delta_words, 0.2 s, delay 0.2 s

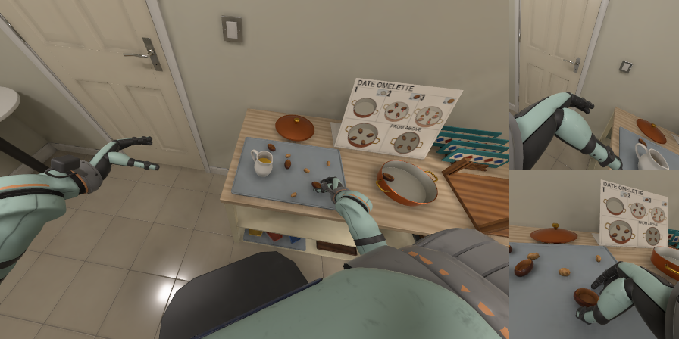R 277 577 340, -42 82 40, 68 0 73, 24, tips 13 14 105, 12 65 105, 6 36 62. L -240 319 272, 79 45 42, 48 -3 -87, 81, tips 13 10 103, 18 -89 104, 3 -89 105. Base. Camera 605, 3 81 58, 100 -3 0

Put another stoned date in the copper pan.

R left 1 down 6 away 1 tipaway 0 open 1t500500500i500500500m500500500 L right 0 tipaway 0 B500500500
